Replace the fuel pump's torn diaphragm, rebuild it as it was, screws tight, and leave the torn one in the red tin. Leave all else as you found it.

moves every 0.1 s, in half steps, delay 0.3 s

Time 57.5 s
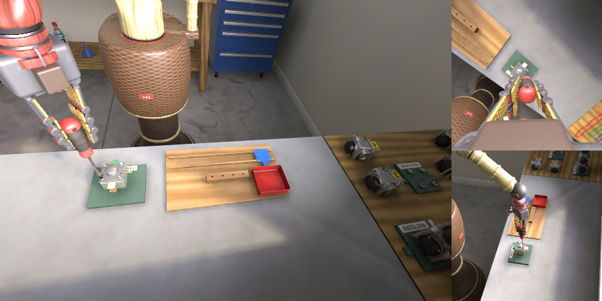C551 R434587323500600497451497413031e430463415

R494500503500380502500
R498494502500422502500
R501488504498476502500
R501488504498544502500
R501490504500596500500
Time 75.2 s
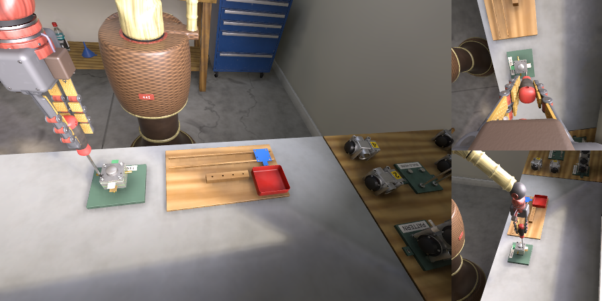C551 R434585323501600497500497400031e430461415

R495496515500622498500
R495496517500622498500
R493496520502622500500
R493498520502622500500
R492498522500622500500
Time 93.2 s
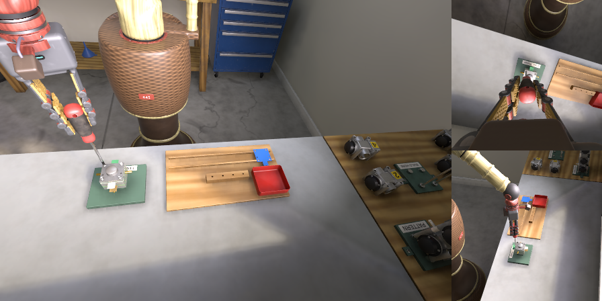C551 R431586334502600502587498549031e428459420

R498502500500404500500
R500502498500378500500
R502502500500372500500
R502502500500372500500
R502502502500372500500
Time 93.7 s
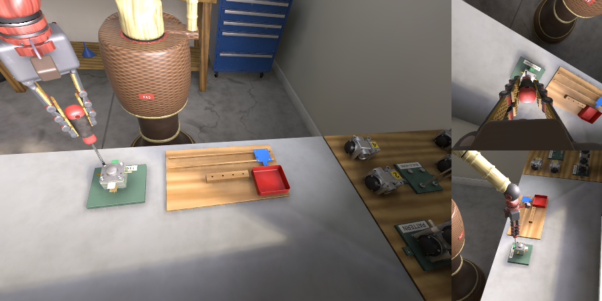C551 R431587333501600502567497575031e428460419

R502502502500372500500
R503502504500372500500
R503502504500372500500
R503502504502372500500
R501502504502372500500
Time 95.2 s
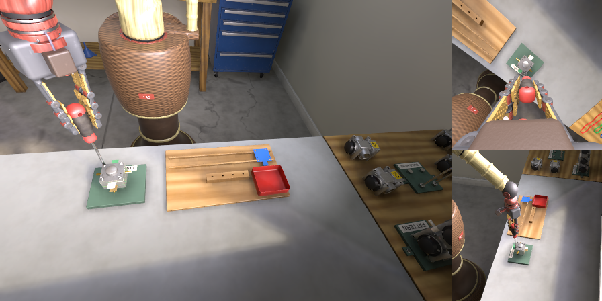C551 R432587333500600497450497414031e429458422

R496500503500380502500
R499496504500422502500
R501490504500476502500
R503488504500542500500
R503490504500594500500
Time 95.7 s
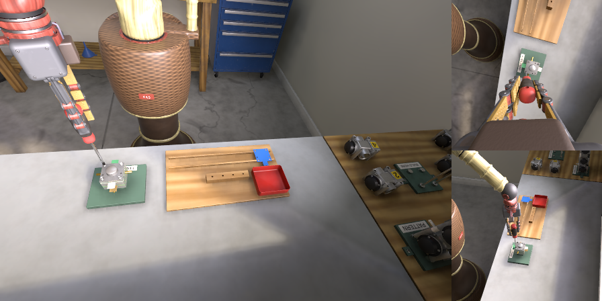C551 R432587334503600498555497416031e428458422

R500494502500620500500
R500496498500626500500
R499496496500626500500
R500498498500626500500
R500496500500626498500
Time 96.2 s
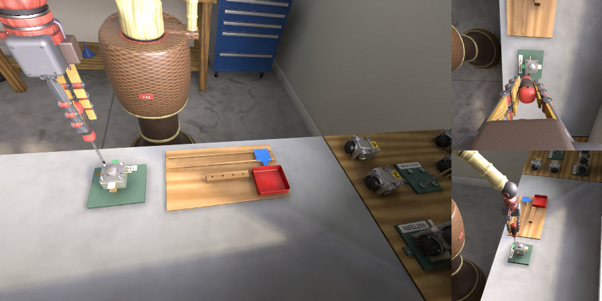C551 R432586334501600498517497402031e429458423

R498496500500628498500
R498496498500628498500
R496498499500626500500
R496498499500626500500
R496496501500628500500
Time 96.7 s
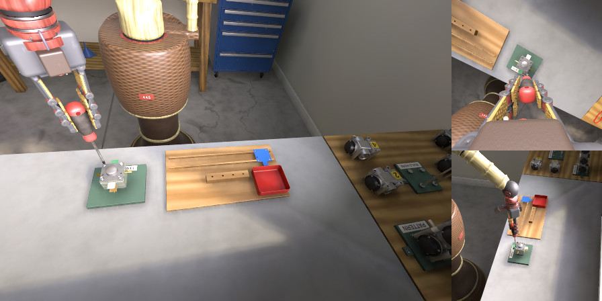C551 R433586333499600498419498441031e430458422

R496496503500628498500
R494496503500626498500
R494496503500626500500
R494496503500626500500
R497496505500628500500
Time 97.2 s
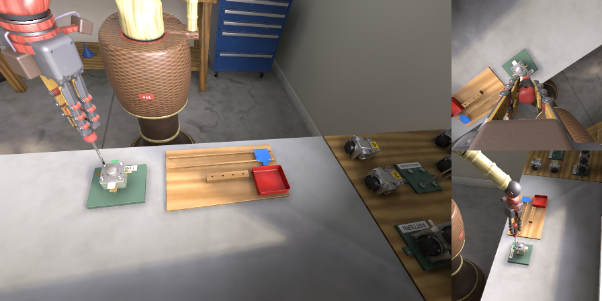C551 R432586332497600500412497547031e430459420

R497496505500628498500
R497496505500626500500
R497496505500626500500
R499498506500626500500
R499498506498618498500
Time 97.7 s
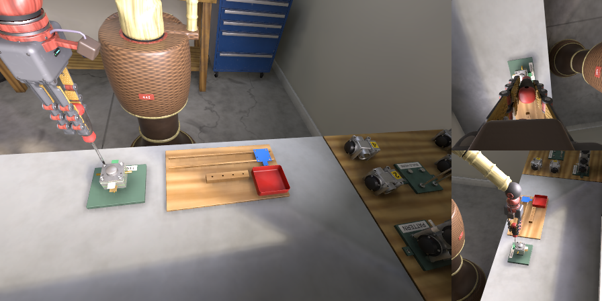C551 R431586333499600503504497600031e429459420

R499496504498578500500
R498494502500532500500
hold
hold
R498504502500500500500
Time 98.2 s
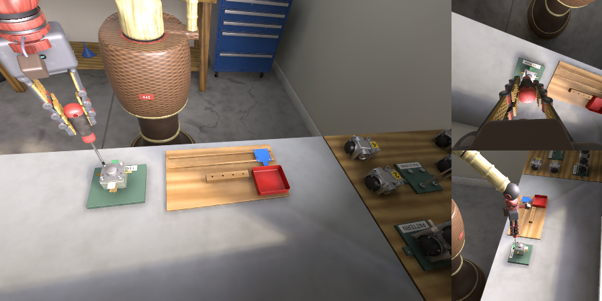C551 R431586334502600502586498552031e428459421

R498508502500492500500
R500508502500452500500
R500504500500406500500
R500502500500378500500
R500502500500372500500
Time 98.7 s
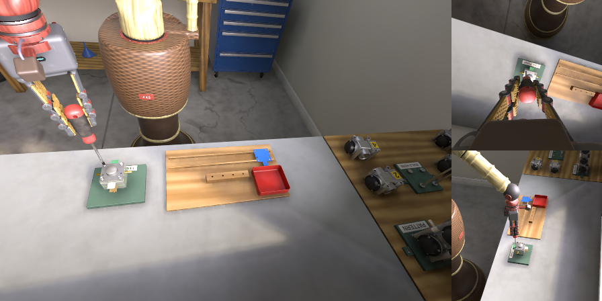C551 R431587333502600502586497551031e428459420

R502502500500372500500
R504502501500372500500
R504502501500372500500
R503502504500372498500
R503502504502372498500
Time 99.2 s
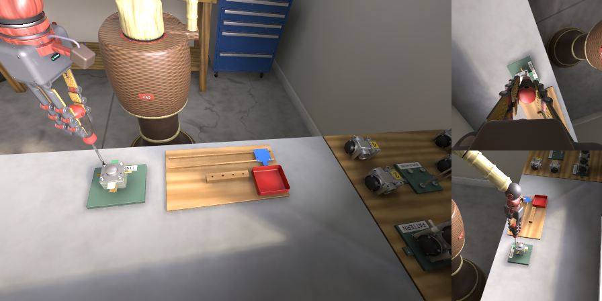C551 R431587333499600503507497600031e429460419

R501502504502372498500
R503502504502372500500
R501502506502372500500
R501502508502372500500
R499502508502372500500
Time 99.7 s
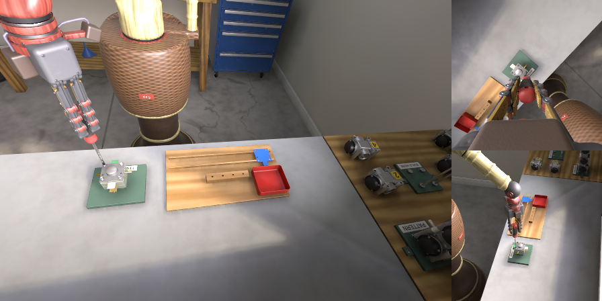C551 R432587333497600500413497549031e430459420

R499502506502372500500
R497502507502372500500
R497502507502372502500
R497502507502372502500
R497502507500372502500
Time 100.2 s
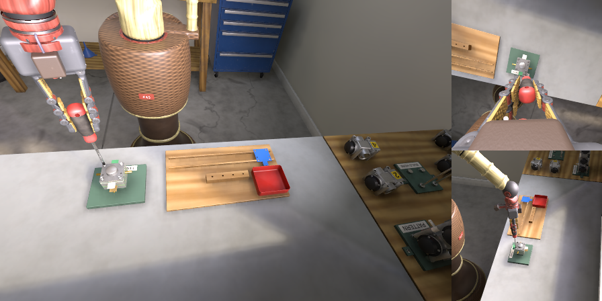C551 R432587333498600497412497453031e430458422

R497502505500372502500
R497502505500372502500
R496502503500380502500
R499496504500420502500
R501490504500474502500
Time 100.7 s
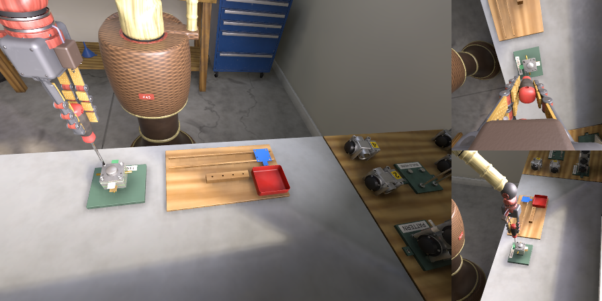C551 R432587334502600497504497400031e429458423

R501488504500544500500
R501490504500596500500
R500494502500620500500
R502498500500626500500
R502498498500626498500
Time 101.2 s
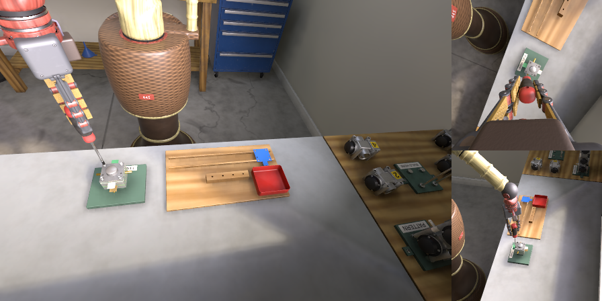C551 R432586334502600499563497422031e429458423

R500498498500626498500
R500496498500626500500
R498496500500626500500
R498496498500626500500
R496496499500628498500
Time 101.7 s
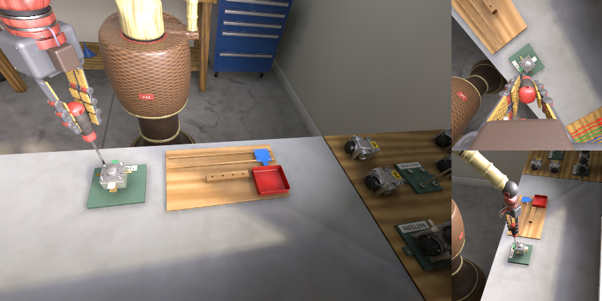C551 R433586333500600497463497407031e429458423

R496496499500628498500
R496496501500628498500
R496496503500626500500
R494496503500626500500
R494496503500626500500
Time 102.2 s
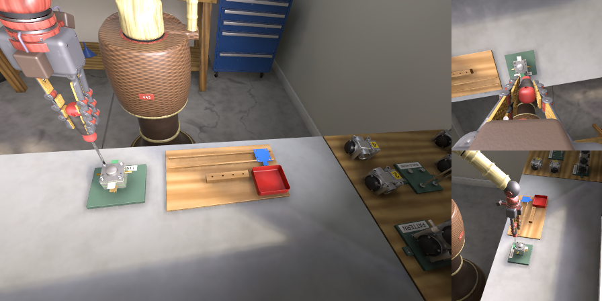C551 R432586333498600499400498504031e430459421

R494496503500628498500
R496496503500628498500
R497496505500626500500
R497496505500626500500
R499498504500626500500
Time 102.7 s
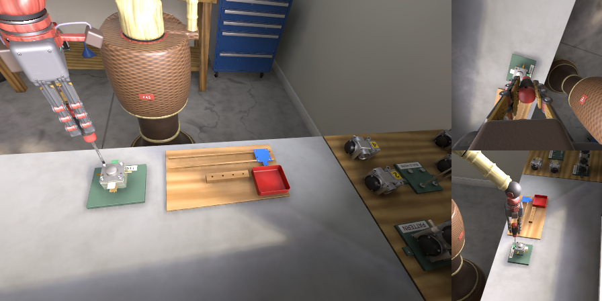C551 R432586333498600502450497586031e429459420

R499498506500628500500
R499496506500620500500
R499494504498578500500
hold
R498498502500504500500
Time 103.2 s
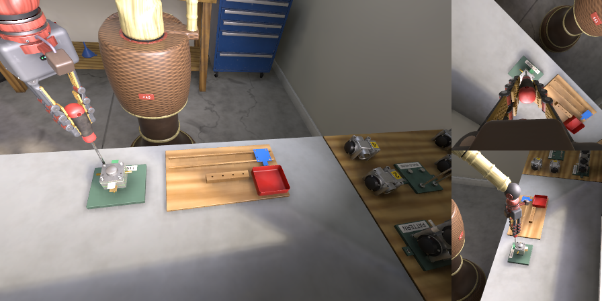C551 R431586333501600503565497576031e429459420

R498498502
hold
R498502502
R498508502500492500500
R498508500500452500500
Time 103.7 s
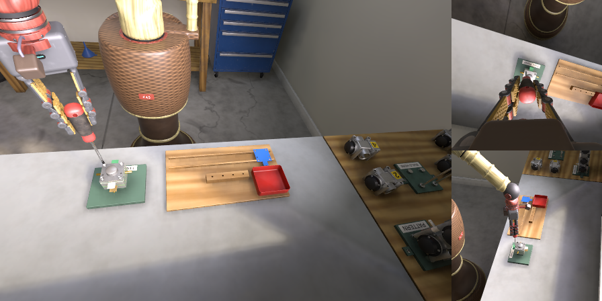C551 R431586334502600502587498550031e428459420

R498504500500406500500
R500502498500378500500
R502502500500372500500
R502502500500372500500
R502502502500372500500
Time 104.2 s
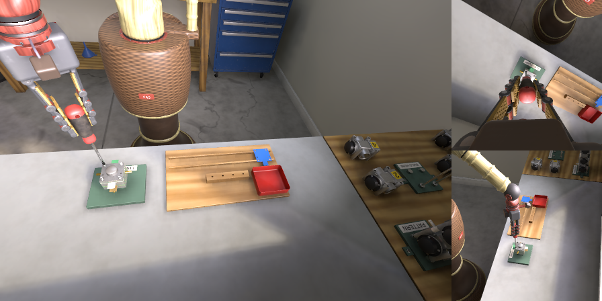C551 R431587333501600502574497567031e429460419

R502502502500372500500
R503502504500372500500
R503502504500372498500
R503502506502372498500
R501502506502372500500
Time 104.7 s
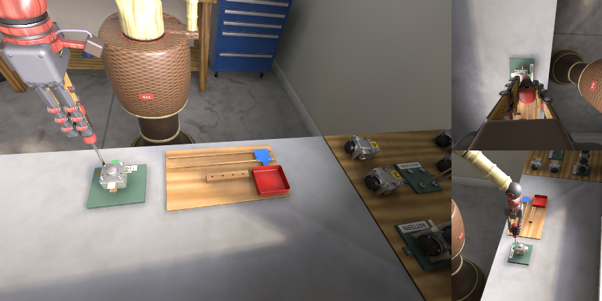C551 R432587332497600502463497593031e430460419

R501502506502372500500
R501502506502372500500
R499502506502372500500
R499502506502372500500
R499502506502372502500
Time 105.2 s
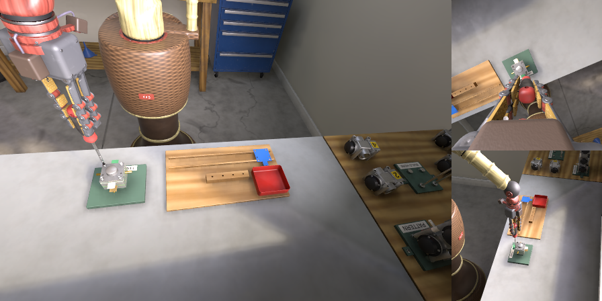C551 R432587333497600498400497507031e430459421

R497502507500372502500
R497502507500372502500
R495502507500372502500
R497502505500370502500
R495502505500370502500
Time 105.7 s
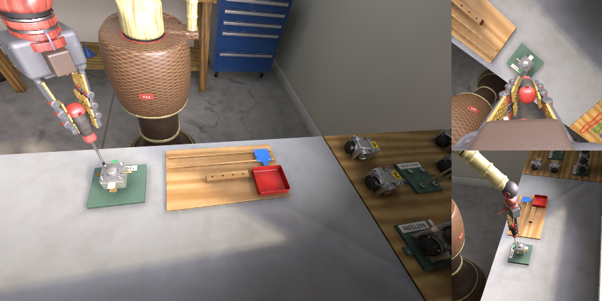C551 R432587333500600497450497413031e429458423

R494502503500380502500
R497496505500422502500
R501490504500476502500
R503484504500542500500
R502482502500594500500
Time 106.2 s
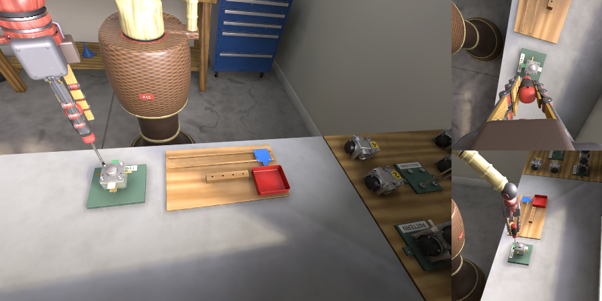C551 R432587334503600498547497412031e428458422

R500484502500622500500
R502488500500626500500
R505492495500624498500
R509496492500622498500
R512496490500620498500
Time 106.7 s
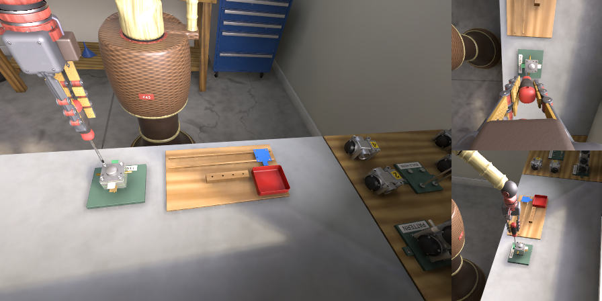C551 R432584334501600497517497402031e429457424

R516496487500620500500
R518494487500620500500
R520498486500622498500
R521496484500624498500
R519496484500626498500
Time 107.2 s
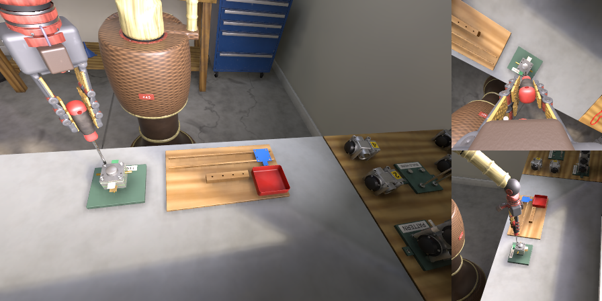C551 R435584331498600497422497438031e431458422

R519496484500626498500
R518498487500626498500
R516496489500626498500
R513496492500626500500
R507496495500626500500
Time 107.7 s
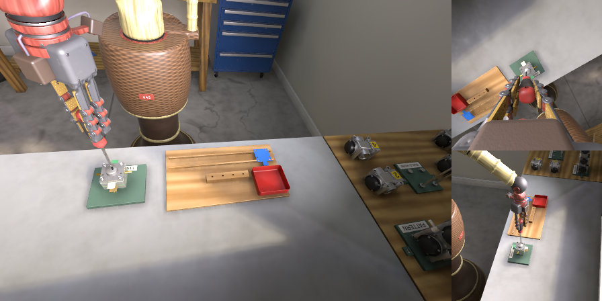C551 R440584327497600500405497531031e433461417

R502500500500628498500
R498504502498628498500
R497506505500628500500
R497506507500626500500
R497508507500624498500
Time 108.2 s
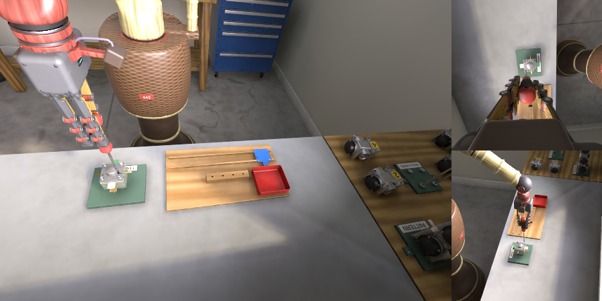C551 R444584324499600503497497600031e434463414

R499506504500590498500
R498500502500544500500
hold
hold
R498502502
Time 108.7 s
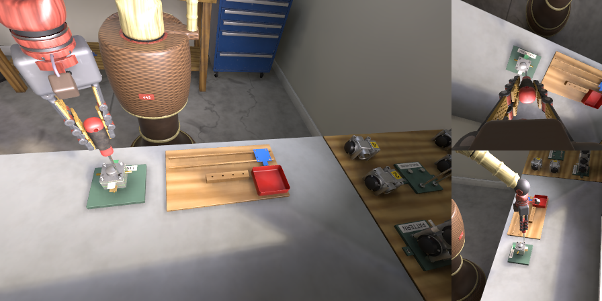C551 R444587325502600502584497554031e433463414

R498508500500492500500
R498506500500450500500
R498504498500406500500
R500504498500378500500
R500502500500372500500
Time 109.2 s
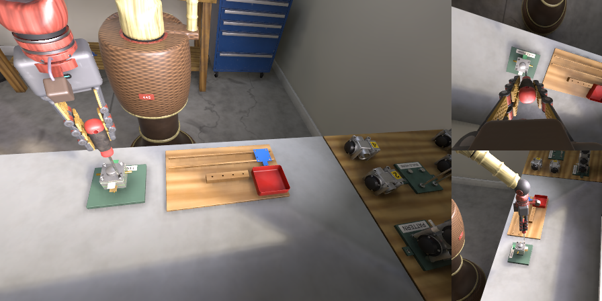C551 R444587325502600502586498551031e434463413

R500502502498372498500
R500502502498372498500
R502502502500372498500
R502500502500372500500
R503500504500372500500
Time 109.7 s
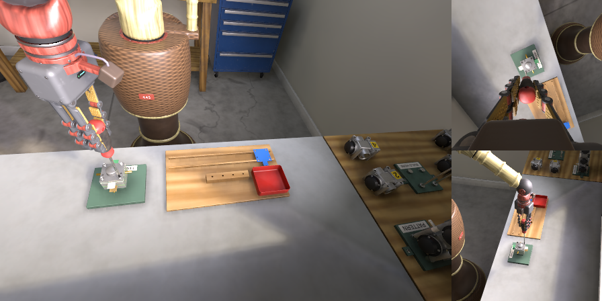C551 R444587324499600503517497598031e435464412

R501500504500372498500
R501500504502372498500
R501500504502372500500
R501500506502372500500
R499500508500372500500
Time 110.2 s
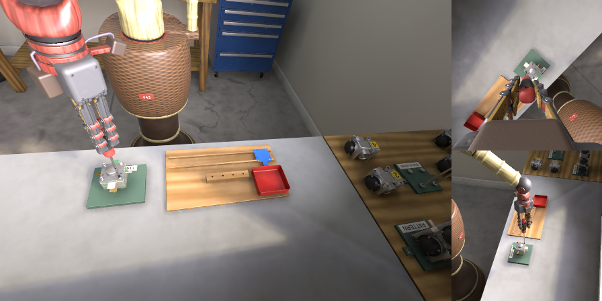C551 R445587324496600500413497549031e435463414

R498500509502372500500
R497500507502374500500
R497500505502374500500
R497500505502374502500
R497500505502372502500
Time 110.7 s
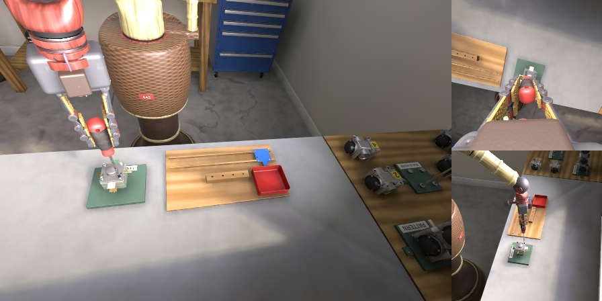C551 R445587325498600496418496443031e435462416

R495500505500372502500
R495500505500372502500
R495500505500382500500
R496494503500424502500
R499488504500476500500
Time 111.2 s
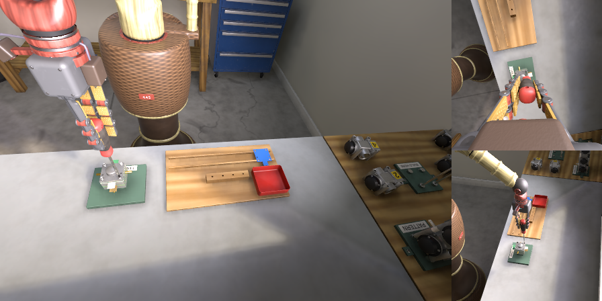C551 R445587325501600497516497401031e434462416

R501488504500544500500
R500490502500596500500
R500496500500622500500
R502496500500626500500
R500498500500626500500
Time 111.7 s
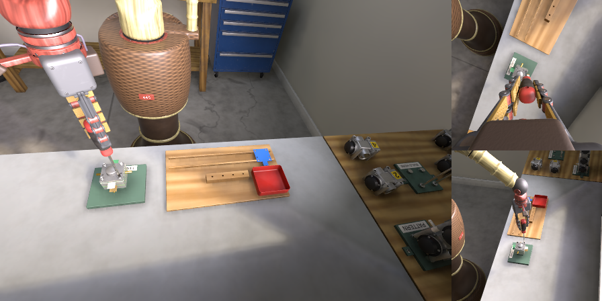C551 R445586325503600498556497417031e433462416

R500496498500626498500
R498496498500626498500
R498496498500626498500
R496496499500626500500
R496496499500628500500
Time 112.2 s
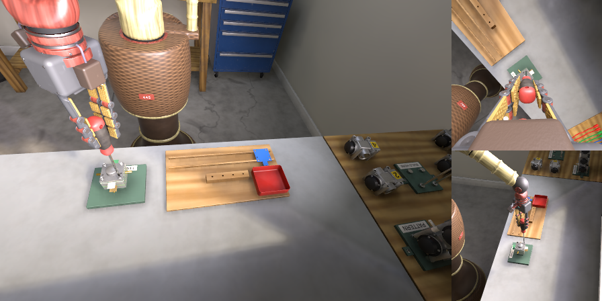C551 R445586325499600497453497412031e435462416

R496496501500628498500
R496496503500626498500
R494496501500626498500
R494496501500628500500
R494496501500628500500
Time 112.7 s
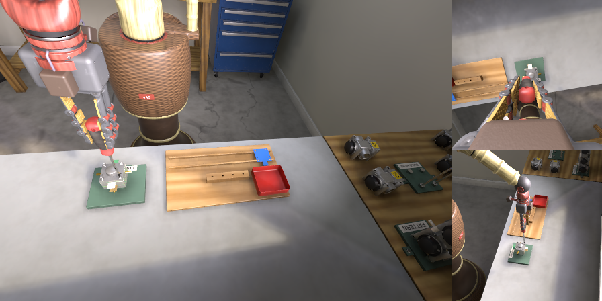C551 R445586324497600499400497493031e435463415

R496496503500626498500
R497496505500626498500
R495496505500626498500
R495496505500628500500
R495496505500628500500
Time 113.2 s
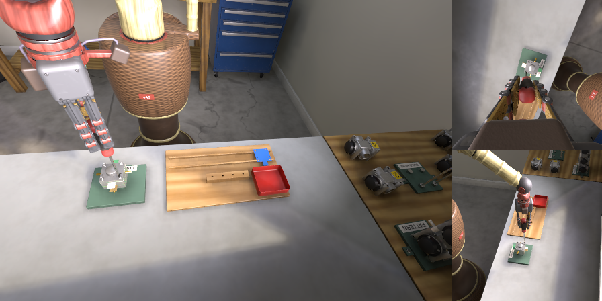C551 R444586324498600502460497592031e435463413

R497496507500626500500
R499496504500618500500
R499496504500576500500
R498496502500532500500
hold
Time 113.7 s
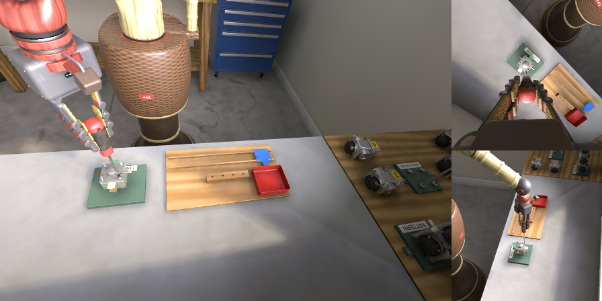C551 R444586325501600503556497583031e434463413

Re501492486
hold
hold
hold
hold
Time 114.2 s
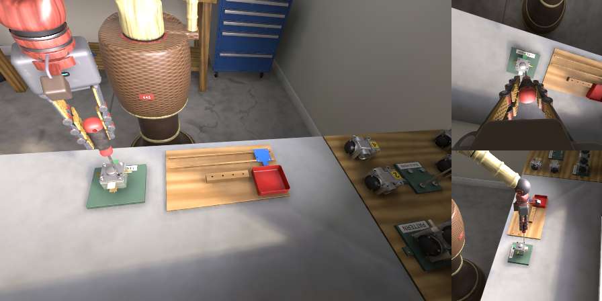C551 R444586325502600502587497549031e433463414

hold
R498504502
R498510502500492500500
R498510500500452500500
R498502500500406500500
R500502498500378500500
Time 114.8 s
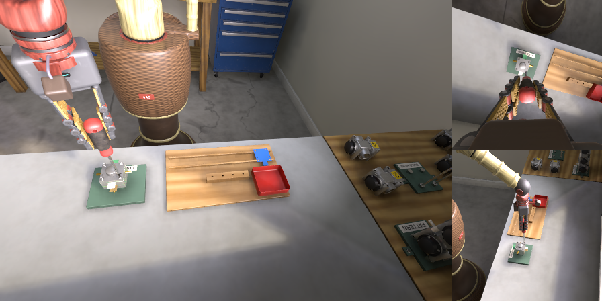C551 R444587325502600502587497550031e433462413

R500502500500372500500
R500502500500372498500
R502502502500372498500
R502502502500372498500
R503502504500372498500
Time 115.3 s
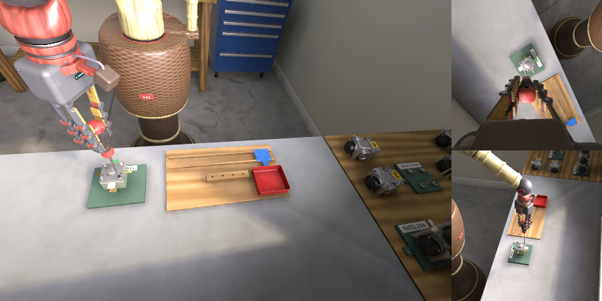C551 R444587324499600503517497598031e434463412

R503502504500372498500
R503502504500372498500
R501502506502372498500
R501502506502372498500
R501502506502372500500
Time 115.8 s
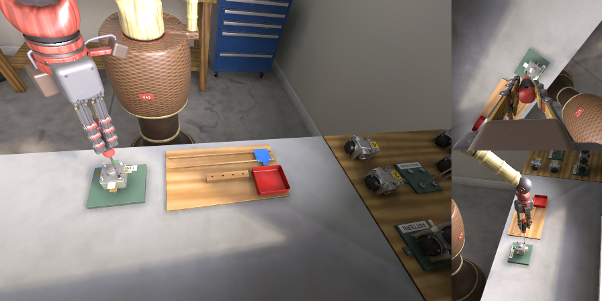C551 R445587324496600500419497559031e435463413

R499502506502372500500
R499502506502372500500
R497502507502372500500
R497502507502372500500
R497502507502372500500
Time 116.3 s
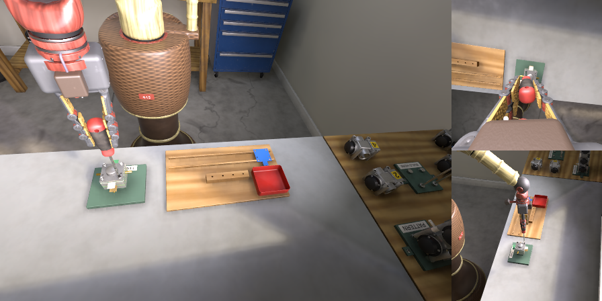C551 R445587324497600497407496463031e435462415

R495502507500372502500
R495502505500372502500
R495502505500372502500
R494500503500382502500
R496494503500422502500
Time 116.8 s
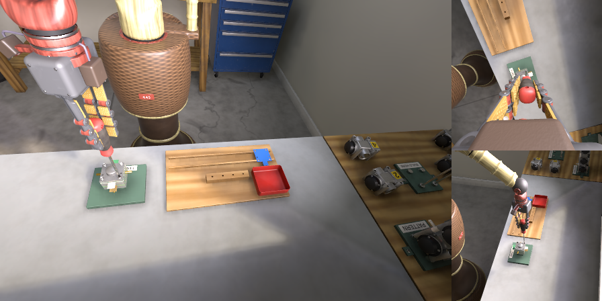C551 R445587325501600497504497400031e434461416

R499490504500476500500
R501488504500542500500
R501490504500594500500
R500494500500622500500
R500496498500626500500
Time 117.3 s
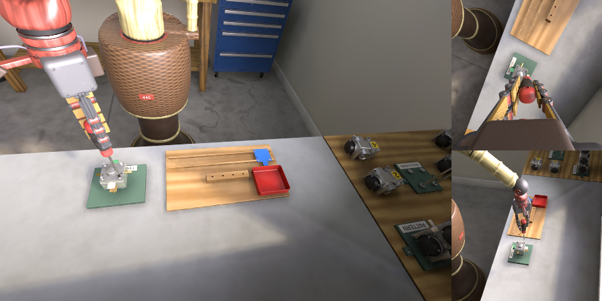C551 R445587325503600498562497422031e433461415

R500496498500626500500
R500496498500626498500
R500496500500626498500
R498496500500626498500
R496496499500628500500
